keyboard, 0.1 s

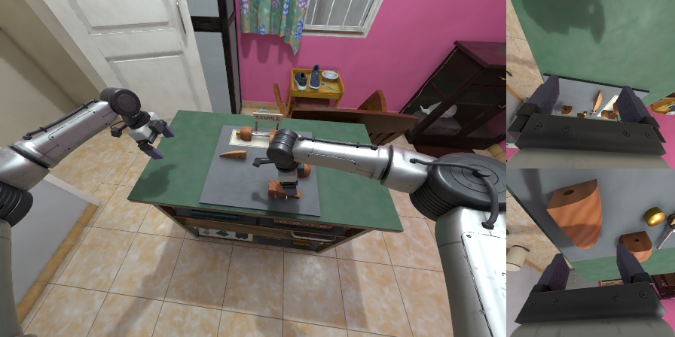R 130 504 290, 29 96 -4, 13 0 99, 78. L -322 450 409, 26 97 -3, 10 0 100, 94. Camera 594, 0 83 56, 100 0 0

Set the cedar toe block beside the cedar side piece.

R> f1
